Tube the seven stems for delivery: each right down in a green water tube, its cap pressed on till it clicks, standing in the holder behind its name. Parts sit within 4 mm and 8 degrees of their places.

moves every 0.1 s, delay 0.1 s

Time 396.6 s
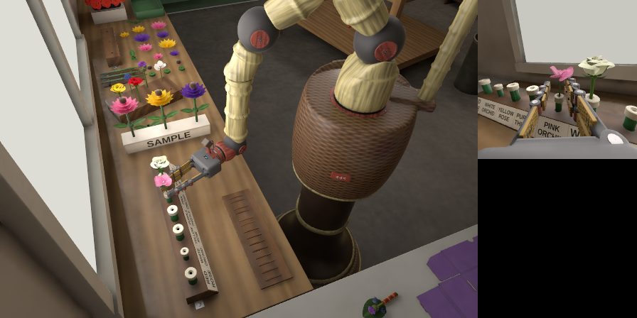C547 R444704410427503432432500573032e513598458

R504503499
R508500502
R515498510
R521497520
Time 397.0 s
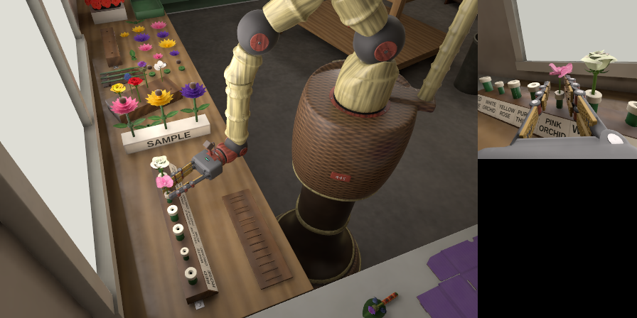C547 R446705410427503432432500573032e513600457

R525496527
R526489535499500500496
R526477545500500500500
R522466552500501500500
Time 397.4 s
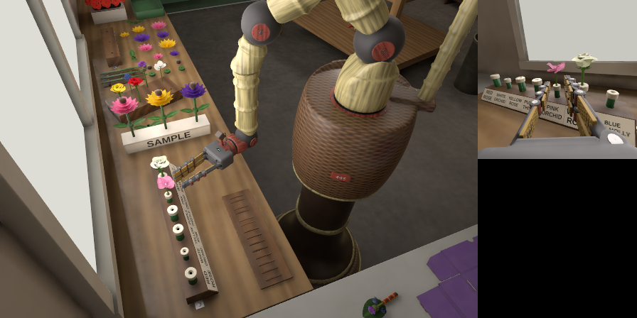C547 R454704420427503432432500574032e515598466

R513457555500502500500
R505453555500502500500
R500450555501501500500
R498450556501501499500e529456532
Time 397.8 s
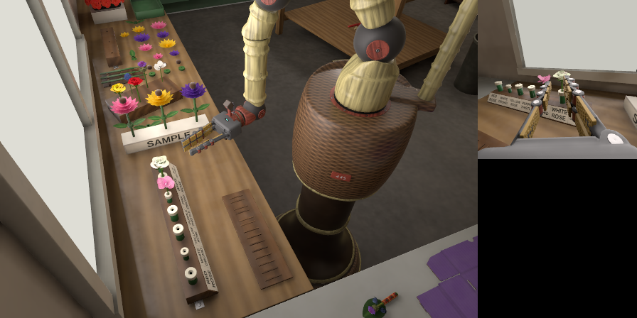C547 R460687443425504434434500575028e523583483

R496452557500502499500
R493455558500502500500
R490461560500502500500
R484465563500502500500
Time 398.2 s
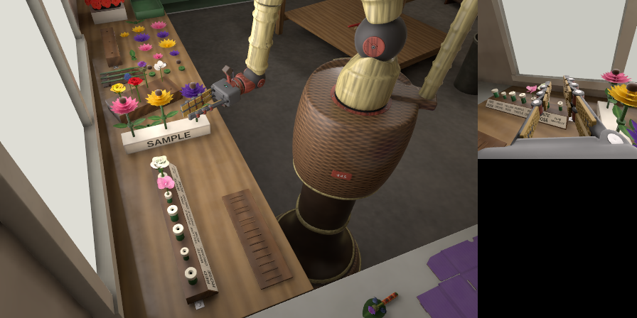C547 R458669466423506436436500577028e533566495

R480472565500502500500
R475482565500502501500
R472492565499503502500
R470504563
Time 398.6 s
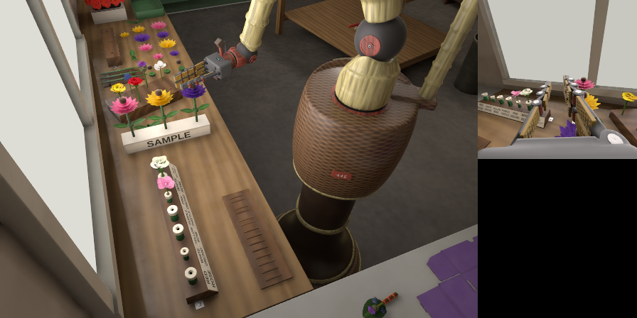C547 R450660492422505438438500578028e537561505

R468513561499503502500
R467521558499503502500
R466529555498503502500
R466533550499503502500
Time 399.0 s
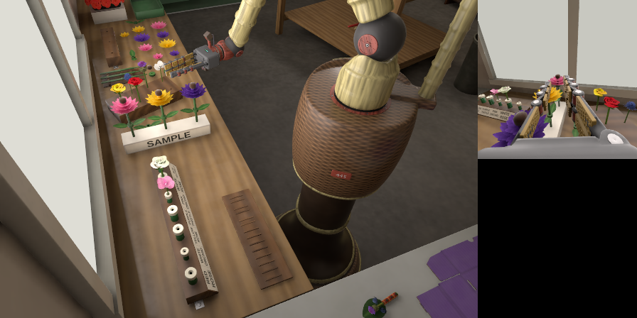C547 R437666517420502440440500580028e533573518

R467535545499503502500
R468534541500504501500
R468535536500504500500
R468534532500504500500
